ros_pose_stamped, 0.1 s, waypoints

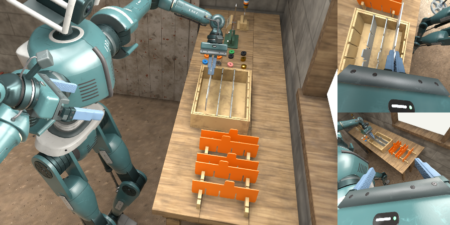R 273 -244 541, 36 73 -58, 90 -43 1, 110. L 334 479 173, 15 -57 -81, -97 -25 -1, 3. Base. Camera 694 -680 1031, -32 67 -67, 90 44 0
right_pose: {position: {x: 0.2732, y: -0.2440, z: 0.5414}, orientation: {x: -0.751, y: -0.477, z: -0.390, w: 0.240}}
right_gripper: {position: 0.1100}
left_pose: {position: {x: 0.3336, y: 0.4789, z: 0.1727}, orientation: {x: 0.752, y: -0.581, z: 0.247, w: 0.188}}
left_gripper: {position: 0.0031}
base: {forward: 0.0000, left: 0.0000, turn_left: 0.000}

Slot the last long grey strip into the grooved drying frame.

right_pose: {position: {x: 0.2731, y: -0.2443, z: 0.5409}, orientation: {x: -0.751, y: -0.476, z: -0.390, w: 0.240}}
left_pose: {position: {x: 0.3336, y: 0.4786, z: 0.1561}, orientation: {x: 0.753, y: -0.580, z: 0.248, w: 0.189}}
left_gripper: {position: 0.0001}
base: {forward: -0.0005, left: 0.0004, turn_left: 0.000}
